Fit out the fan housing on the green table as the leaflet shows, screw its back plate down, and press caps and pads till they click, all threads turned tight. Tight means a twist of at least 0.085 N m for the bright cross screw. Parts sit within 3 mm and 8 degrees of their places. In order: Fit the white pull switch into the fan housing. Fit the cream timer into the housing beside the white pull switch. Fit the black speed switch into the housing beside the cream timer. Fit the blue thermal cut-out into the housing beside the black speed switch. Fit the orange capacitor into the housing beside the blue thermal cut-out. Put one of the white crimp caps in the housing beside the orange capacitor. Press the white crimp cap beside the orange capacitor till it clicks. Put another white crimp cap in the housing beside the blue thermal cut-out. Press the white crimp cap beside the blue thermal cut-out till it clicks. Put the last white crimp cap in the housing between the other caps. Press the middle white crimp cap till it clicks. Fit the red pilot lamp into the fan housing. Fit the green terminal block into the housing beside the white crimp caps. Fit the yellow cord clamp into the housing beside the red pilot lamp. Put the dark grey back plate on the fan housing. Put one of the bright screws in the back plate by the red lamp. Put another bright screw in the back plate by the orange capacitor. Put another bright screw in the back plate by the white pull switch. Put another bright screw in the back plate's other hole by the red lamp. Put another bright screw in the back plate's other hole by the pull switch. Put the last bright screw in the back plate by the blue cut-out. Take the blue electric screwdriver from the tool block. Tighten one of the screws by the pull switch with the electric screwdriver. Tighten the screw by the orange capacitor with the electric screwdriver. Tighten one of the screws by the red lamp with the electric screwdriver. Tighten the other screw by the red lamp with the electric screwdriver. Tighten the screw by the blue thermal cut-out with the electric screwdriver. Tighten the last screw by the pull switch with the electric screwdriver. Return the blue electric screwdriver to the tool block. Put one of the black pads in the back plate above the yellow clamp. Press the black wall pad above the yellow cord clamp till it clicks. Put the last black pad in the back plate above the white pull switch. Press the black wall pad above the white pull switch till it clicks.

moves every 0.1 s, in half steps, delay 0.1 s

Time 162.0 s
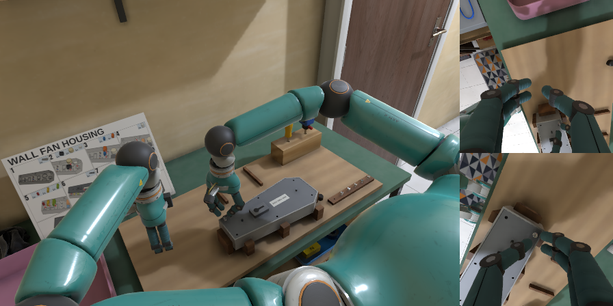C537 R485652386496600502408495539012t500485645i512514647m488514647e556586411 L450639354500600500474500597016t500517646i512484647m488485646e442583280

R551480517
R579490528
R594496533e580478555
R600496535499500497500e585480551
R600494535e589484546
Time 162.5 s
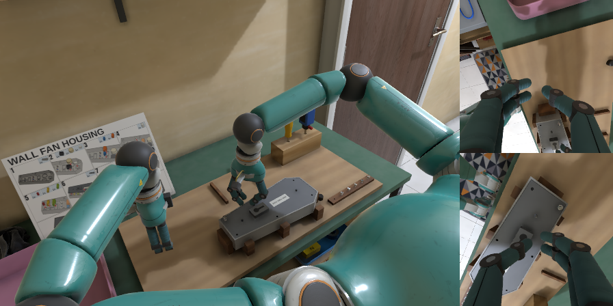C537 R503648393495600503408494539012t500485645i512514647m488514647e570581422 L450639354500600500474500597016t500517646i512484647m488485646e442583280

R600496535
R600498535
R600500535
R598506535e596502523
R598516535499500497500e600506518
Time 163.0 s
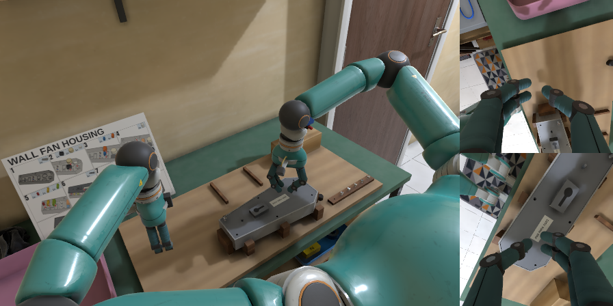C537 R531647402495600502408495539012t500485645i512514647m488514647e597579433 L450639354500600500474500597016t500517646i512484647m488485646e442583280

R596522534e602510513
R596524534
R596526534
R598526535
R596526536
